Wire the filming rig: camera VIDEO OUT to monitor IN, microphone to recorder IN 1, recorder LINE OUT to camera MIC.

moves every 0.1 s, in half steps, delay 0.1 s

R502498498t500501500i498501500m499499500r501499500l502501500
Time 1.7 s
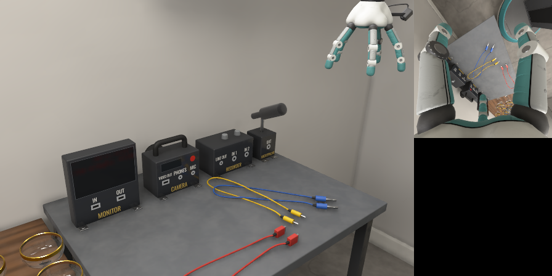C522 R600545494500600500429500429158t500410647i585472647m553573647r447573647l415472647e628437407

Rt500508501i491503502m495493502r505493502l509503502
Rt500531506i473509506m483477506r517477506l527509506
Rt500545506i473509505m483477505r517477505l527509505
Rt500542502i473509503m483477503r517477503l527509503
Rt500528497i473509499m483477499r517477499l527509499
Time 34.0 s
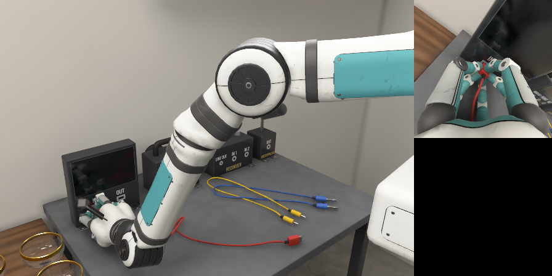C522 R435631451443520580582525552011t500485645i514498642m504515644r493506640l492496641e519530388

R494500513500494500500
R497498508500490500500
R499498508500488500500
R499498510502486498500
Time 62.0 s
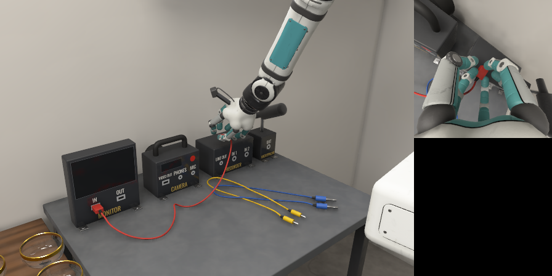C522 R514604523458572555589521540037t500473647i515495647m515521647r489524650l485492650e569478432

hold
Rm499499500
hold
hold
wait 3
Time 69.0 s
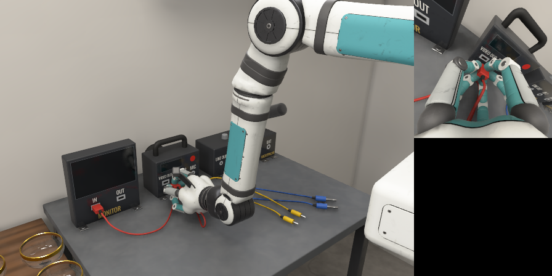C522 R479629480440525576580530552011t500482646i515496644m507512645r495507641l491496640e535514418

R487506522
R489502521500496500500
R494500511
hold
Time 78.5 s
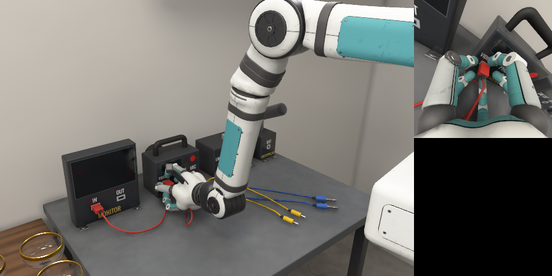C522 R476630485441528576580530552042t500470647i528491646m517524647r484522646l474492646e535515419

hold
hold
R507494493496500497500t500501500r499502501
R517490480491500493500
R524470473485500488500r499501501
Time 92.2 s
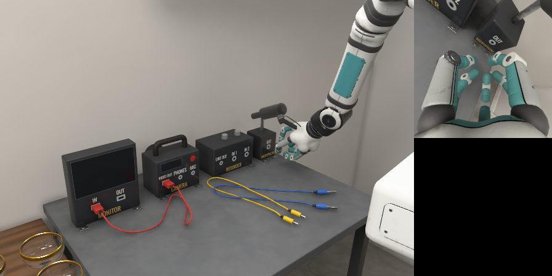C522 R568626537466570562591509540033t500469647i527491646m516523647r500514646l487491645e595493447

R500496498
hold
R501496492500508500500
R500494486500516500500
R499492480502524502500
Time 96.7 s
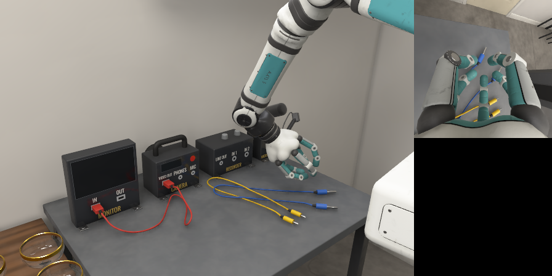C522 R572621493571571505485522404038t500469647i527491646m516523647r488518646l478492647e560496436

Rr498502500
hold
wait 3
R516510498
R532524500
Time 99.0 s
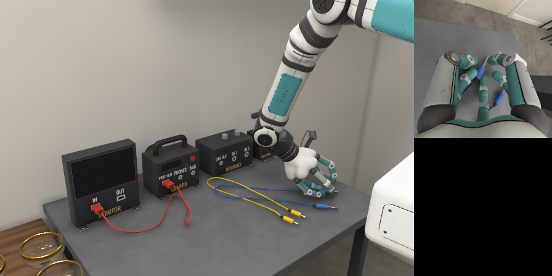C522 R586635493571571505485522404035t500469647i527491646m516523647r491516648l485491648e566504442

Rr493494496l496511496
Rr487496497l488512498
hold
hold
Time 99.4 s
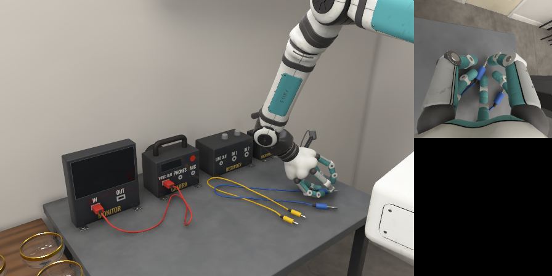C522 R586635493571570505485522404039t500469647i527491646m516523647r486519647l477494647e566504442

hold
hold
hold
R500486498
R500470498
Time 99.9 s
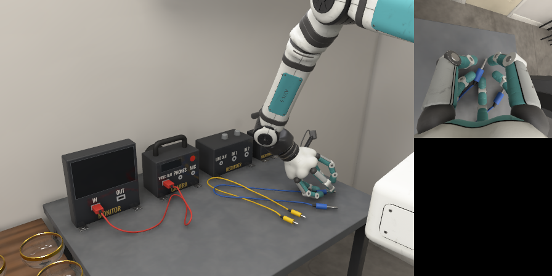C522 R586634493571570505485522404040t500469647i527491646m516523647r483519646l475495647e566503441

R502462498
R502466498
R502480498
R500492498
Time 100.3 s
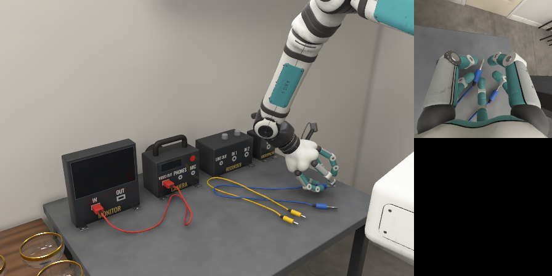C522 R586628493571571506486522404041t500469647i527491646m516523647r482519646l471496648e567497440

hold
hold
hold
R500498502500492500500
R499498506500482498500
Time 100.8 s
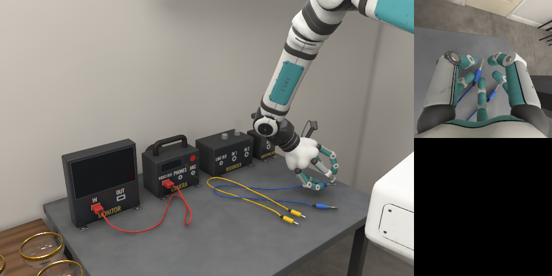C522 R586627493571571506486522403041t500469647i527491646m516523647r482519646l470496648e566497440

R497498510498474498500
R494498511498468498500
R494498513500466498500
R494498511500466498500
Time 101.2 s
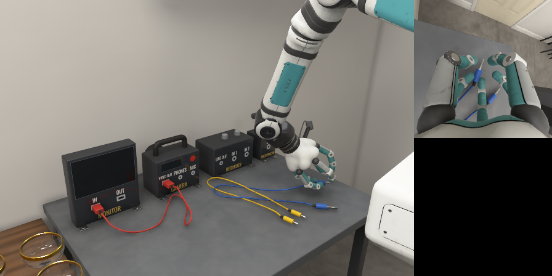C522 R585627496569569519506521402041t500469647i527491646m516523647r482519646l470496648e565495439

R496498512498466498500
R496498512498466498500
R496498512500464498500
R496500512500464498500
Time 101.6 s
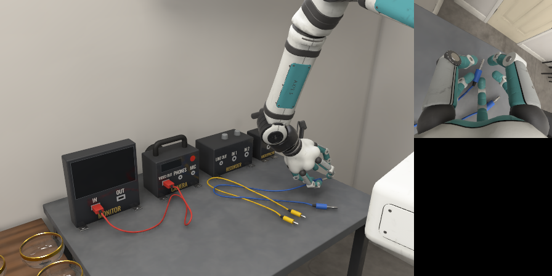C522 R584627499563569536531520407041t500469647i527491646m516523647r482519646l470496648e565492437

R496500512498466498500
R496498512498466498500
R496498514500466498500
R498498514500466498500
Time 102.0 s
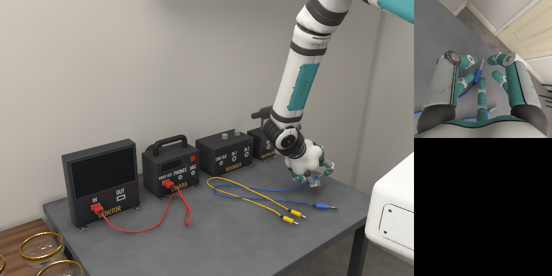C522 R582627503553568551554518418041t500469647i527491646m516523647r482519646l470496648e567490437

R498498512498466498500
R496498512498466498500
R496500514498466498500
R496500514500468498500
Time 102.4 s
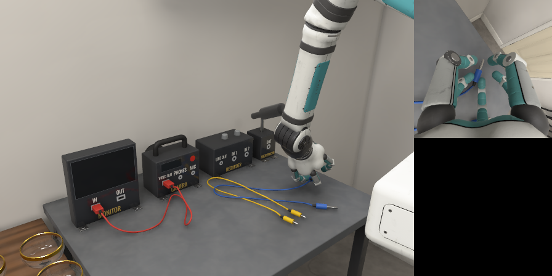C522 R581627506541567562573516434041t500469647i527491646m516523647r482519646l470496648e570488438

R497498510500474498500
R499498506500480500500
R499496504500488500500
R502498500
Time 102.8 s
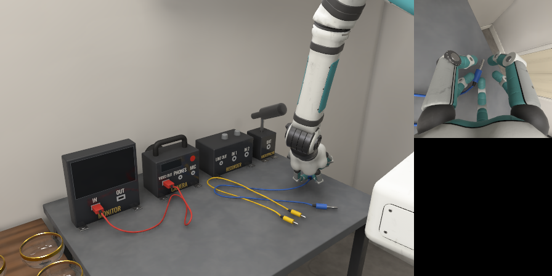C522 R580628509530567568584515448041t500469647i527491646m516523647r482519646l470496648e573488439

hold
hold
R499496506500492500500
R496494514500484500500
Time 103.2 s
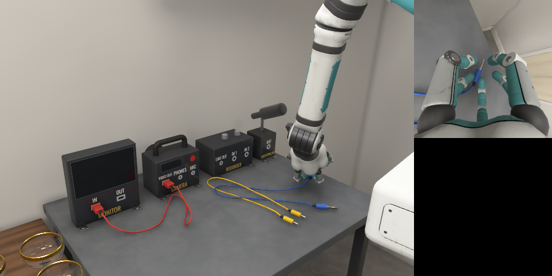C522 R580627509528567569586515451041t500469647i527491646m516523647r482519646l470496648e573488439

R495494522500476498500
R493494525498470498500
R492492529498468498500
R494490529500468498500
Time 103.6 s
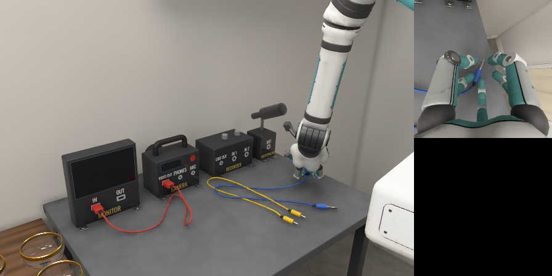C522 R578626515515567572594513469041t500469647i527491646m516523647r482519646l470496648e578487441

R494492529500466500500
R492492529500466500500
R492492529500466498500
R492490529500468498500
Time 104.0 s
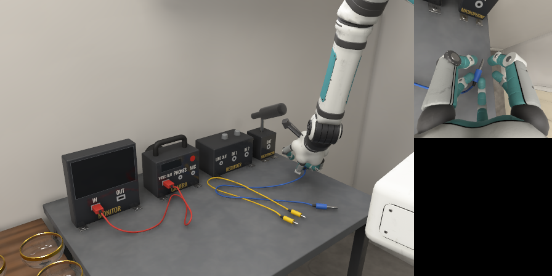C522 R575625522498567574599512493041t500469647i527491646m516523647r482519646l470496648e585486442

R490492531500468498500
R487492535500468498500
R485494538500470498500
R480494542500470500500
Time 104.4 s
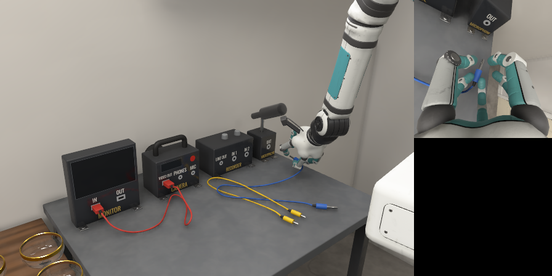C522 R572624529482568571598510515041t500469647i527491646m516523647r482519646l470496648e590488444

R476494547500474500500
R471496551500476498500
R472498545498480498500
R479496534500486500500
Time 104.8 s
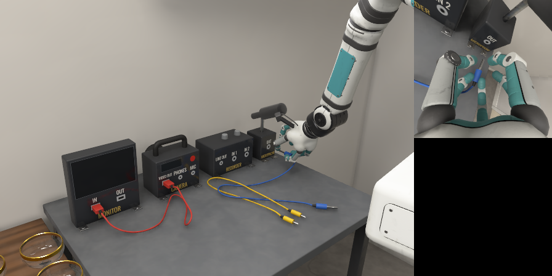C522 R566624540471568567594509532041t500469647i527491646m516523647r482519646l470496648e592493446

R490496517500492500500
hold
hold
hold
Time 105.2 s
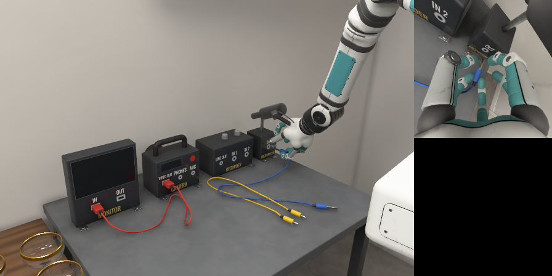C522 R565623542468568566593509536041t500469647i527491646m516523647r482519646l470496648e592494447

hold
hold
R498496498
R496496497
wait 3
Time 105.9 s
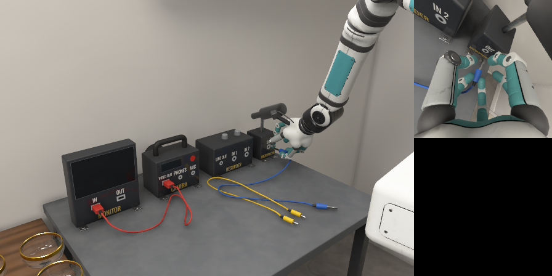C522 R564623542468568566593509536041t500469647i527491646m516523647r482519646l470496648e592494447

R493500505502494500500
R487502510504490503500
R486502512502492502500
R490500511
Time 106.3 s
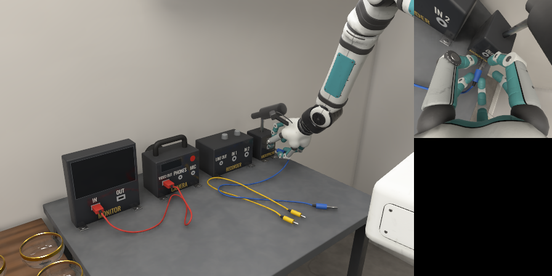C522 R562624544464567565591509540041t500469647i527491646m516523647r482519646l470496648e592497448

R495496507
R498498500502500500500
hold
hold
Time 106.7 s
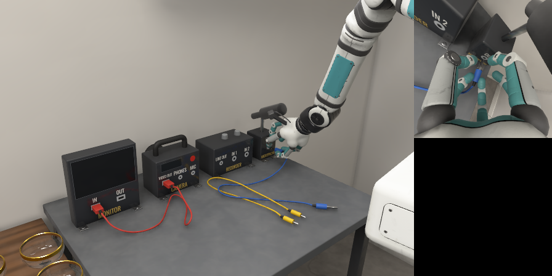C522 R561624545464567565591509541041t500469647i527491646m516523647r482519646l470496648e592497448

R498498500
R496498501
R496496503
R496496503
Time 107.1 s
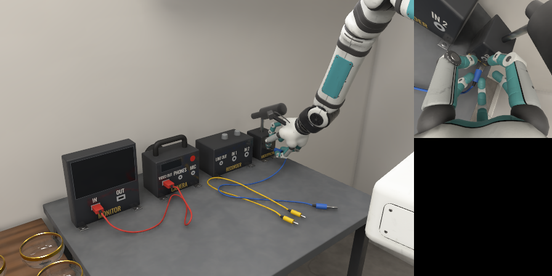C522 R560624546464567565591509540041t500469647i527491646m516523647r482519646l470496648e591498448

R496498503
R496498503
hold
hold
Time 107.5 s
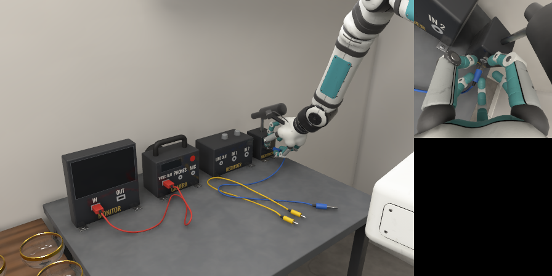C522 R560624547464567565591509540041t500469647i527491646m516523647r482519646l470496648e591499448

hold
Ri489504501r507497500
Rr512494500
Ri488504500r514495500l504506498
Rr511492499l505502499
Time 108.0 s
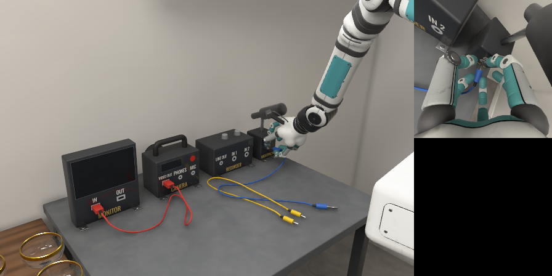C522 R559624547464567565591509541037t500469647i519494648m516523647r490518647l472501647e591499448

Rr501498499l504499500
Ri498501499r495500499
Rr492502500l501499500
hold
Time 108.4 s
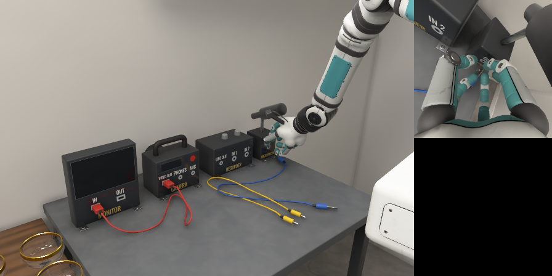C522 R559624547464567565591509541034t500469647i514495647m516523647r493514646l476501646e591498448

Rr497502501
hold
Rr499501500
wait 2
R498498500502500498500
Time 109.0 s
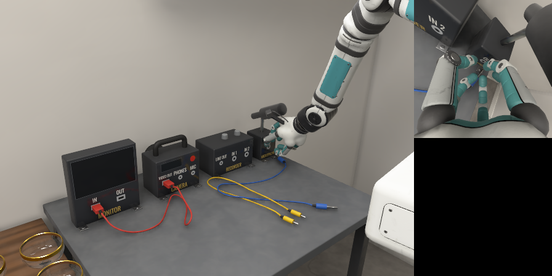C522 R559624547464567565591509541037t500469647i514496647m516523647r488516647l476501646e591498448

R496498501503500494500
R494498501505500493500
R494498501505500493500
R496498501505500495500
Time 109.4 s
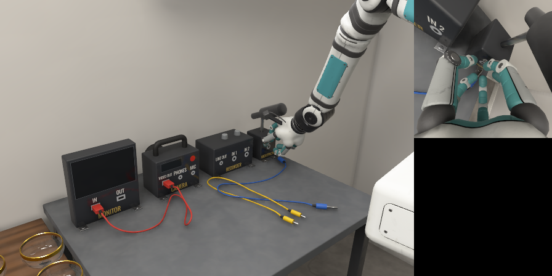C522 R558624548467567567591504541037t500469647i514496647m516523647r488516647l476500646e589499448

R496496501505500495500
R496498499
hold
hold
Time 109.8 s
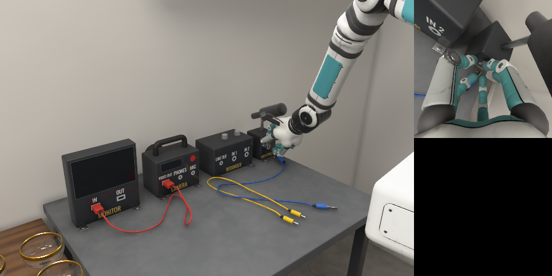C522 R558624548469566568591501541037t500469647i514496647m516523647r488516647l476500646e588499448

hold
R511498491497504504500
R520500483493510509500
R529500478490516513500
R532502474488518513500
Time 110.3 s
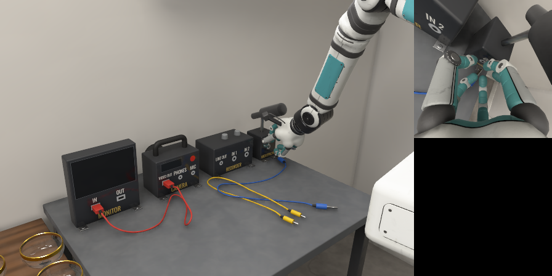C522 R560624546469567568593506536037t500469647i514496647m516523647r488516647l476500646e590497447

R532504474488518513500
R532504474488518513500
R527502477490514513500
R523500481493512509500
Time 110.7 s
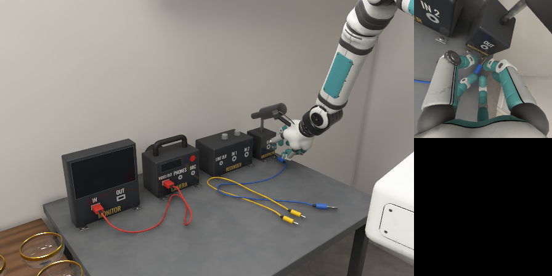C522 R567626541472570566596518523037t500469647i514496647m516523647r488516647l476500646e593494447

R514500488495508505500
hold
hold
Ri504499500r498503500l501492500
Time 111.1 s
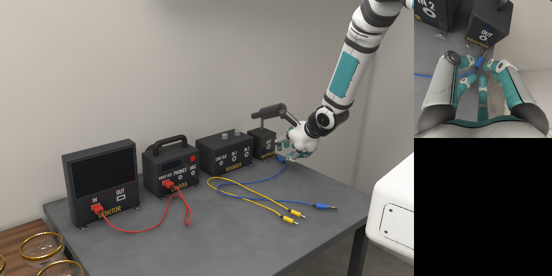C522 R569626539472571565596522518037t500469647i514496647m516523647r488516647l476500646e594494447

hold
Rr498503500
hold
hold
R500498498
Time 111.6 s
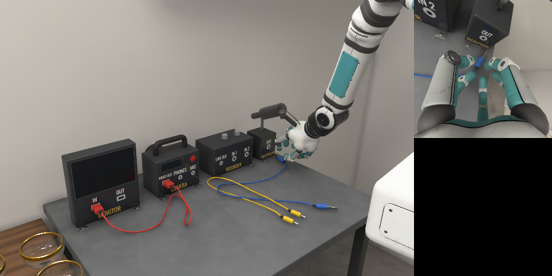C522 R569626539472571565596522518039t500469647i517495647m516523647r486520647l477493646e594494447

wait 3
R494510511
R488522527500502500500
R484530532
R486528530500502500500
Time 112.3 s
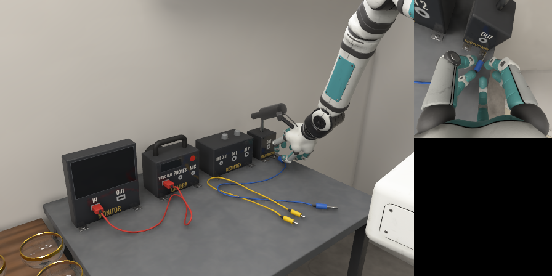C522 R567630544472571565596522517039t500469647i517495647m516523647r486520647l477493646e592500449

R491526519
R497518510
R500510502
Rl499500501
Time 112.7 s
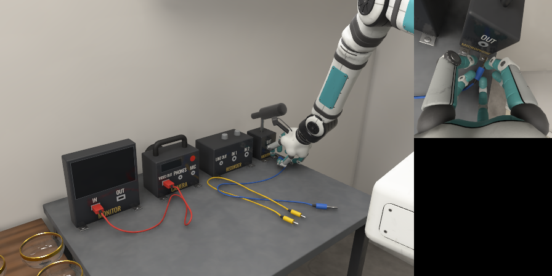C522 R566635547473571565596522516039t500469647i517495647m516523647r486520647l477492646e591506450

R500498498
Rr499500500l498501501
Rr502496500l503503501
Rr503494500l507505500
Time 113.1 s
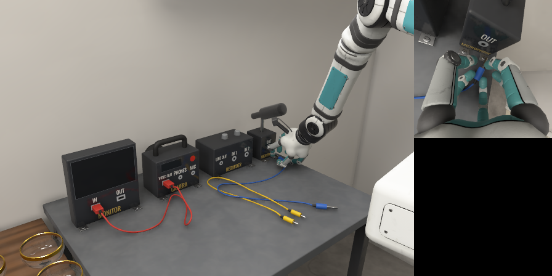C522 R566635547473571565596522516039t500469647i517495647m516523647r486520647l477492647e591506450

Rr505491499l510506499
Rr505490498l511507497
Rr503488497l510507496
Rr499488496l506508494
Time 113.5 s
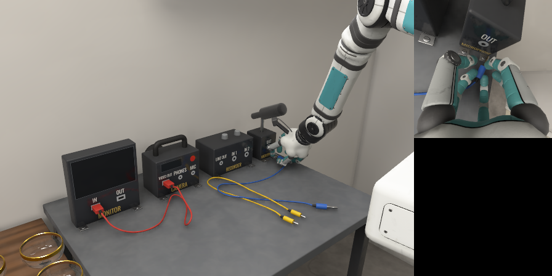C522 R566635547473571565596522516036t500469647i517495647m516523647r492517648l484492648e591506450

Rr495488494l499508496
Rr488492496l492509498
Rr484494497l490511497
hold
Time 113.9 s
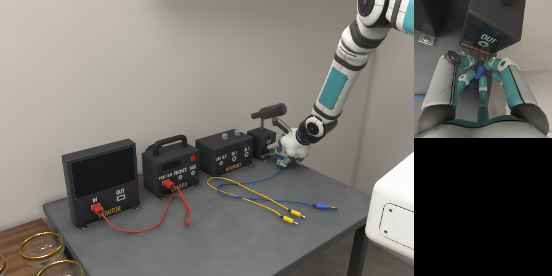C522 R566635548473571565596522516038t500469647i517495647m516523647r485517647l476492647e591506450

hold
hold
hold
hold
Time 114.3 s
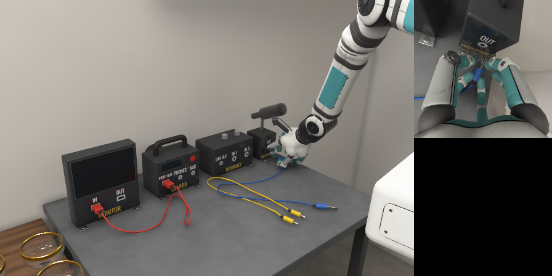C522 R566634548473571565596522517040t500469647i517495647m516523647r481518646l473493646e591506450

R501502496
hold
R503494494
R505480491
R504470488503496496500
R500468486505490493500
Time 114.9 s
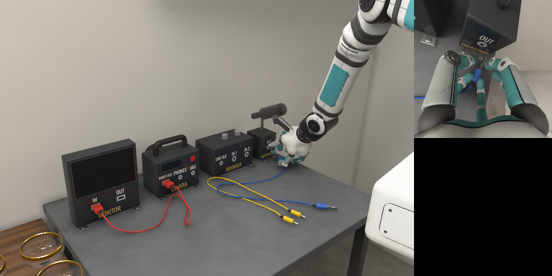C522 R566631546473571565596521518042t500469647i517495647m516523647r479519647l470494646e592502449

R496474485505486491500
R496478487507484491500
R496482487507482491500
R496482487506482489500
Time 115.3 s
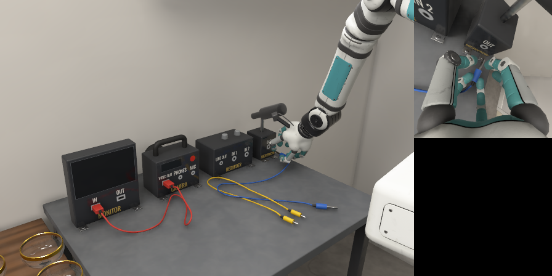C522 R565627544470570565595513530042t500469647i517495647m516523647r478519647l470494646e592498448

R496484487506484489500
R493484489505486491500
R495488491503490494500
hold
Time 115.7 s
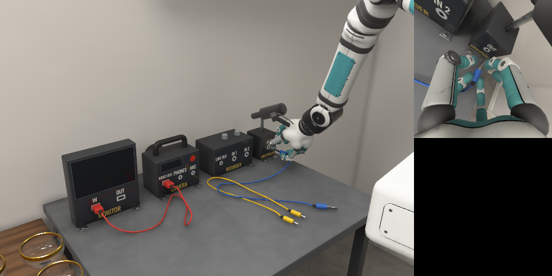C522 R564624542468570564592505539042t500469647i517495647m516523647r478519647l470494646e592494447

hold
hold
hold
R493496507502498500500
R485496518502494500500
